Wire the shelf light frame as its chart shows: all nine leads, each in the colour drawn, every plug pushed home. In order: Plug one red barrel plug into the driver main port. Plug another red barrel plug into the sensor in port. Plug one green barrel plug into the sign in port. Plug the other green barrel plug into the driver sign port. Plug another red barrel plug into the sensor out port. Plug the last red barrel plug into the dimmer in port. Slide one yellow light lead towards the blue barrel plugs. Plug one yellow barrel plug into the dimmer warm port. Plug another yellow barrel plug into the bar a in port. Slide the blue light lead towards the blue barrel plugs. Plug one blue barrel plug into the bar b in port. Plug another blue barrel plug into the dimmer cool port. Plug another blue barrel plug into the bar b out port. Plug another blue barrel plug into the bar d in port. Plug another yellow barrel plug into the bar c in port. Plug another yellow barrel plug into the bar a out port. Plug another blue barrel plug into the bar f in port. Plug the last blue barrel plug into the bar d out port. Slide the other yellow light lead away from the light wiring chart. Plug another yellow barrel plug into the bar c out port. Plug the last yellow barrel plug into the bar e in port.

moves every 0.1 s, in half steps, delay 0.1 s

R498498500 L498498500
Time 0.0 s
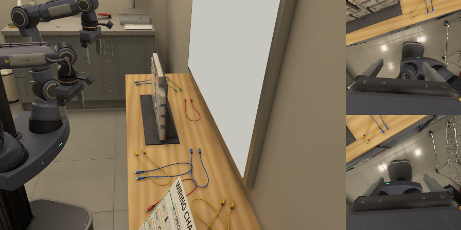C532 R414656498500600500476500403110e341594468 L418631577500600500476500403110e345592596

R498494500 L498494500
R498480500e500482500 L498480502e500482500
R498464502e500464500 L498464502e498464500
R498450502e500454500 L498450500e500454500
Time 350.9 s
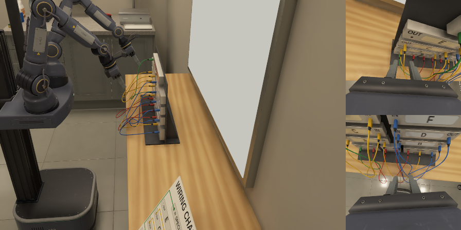C532 R444684614542590514530500405030e370577580 L459686703556582487511477403030e367588712

R452546407495486512500 L476480502504500500500
R459536422495490510500 L482486502504500500500
R471524447497494506500 L486490501
R485514472500496502500 L492494501502500500500
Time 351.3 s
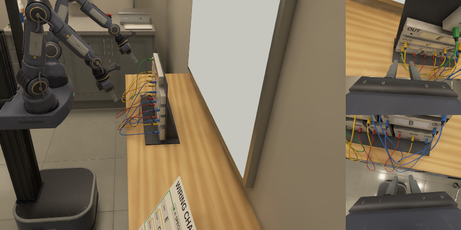C532 R435693596534593514538500408030e371577566 L454683703556582490511480403030e361585709

R493506487500498502500
hold
R498498500
hold
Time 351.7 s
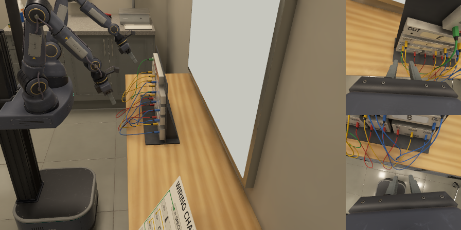C532 R434694594533593515539501408030e372578563 L454683703556583490511481402030e361585709

hold
hold
hold
hold
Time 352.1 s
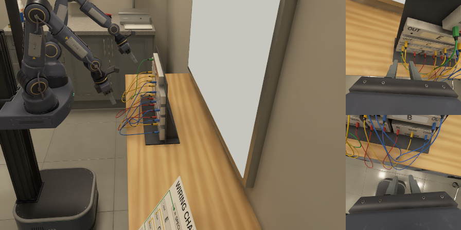C532 R434694594533593515539501408030e372578563 L454683703556583490511481402030e361585709

hold
hold
hold
hold
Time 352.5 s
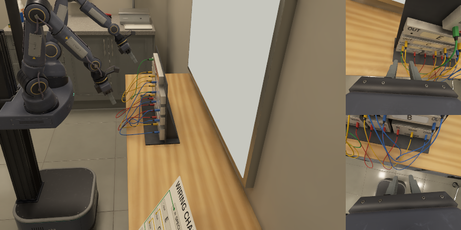C532 R434694594533593515539501408030e372578563 L454683703556583490511481402030e361585709

done
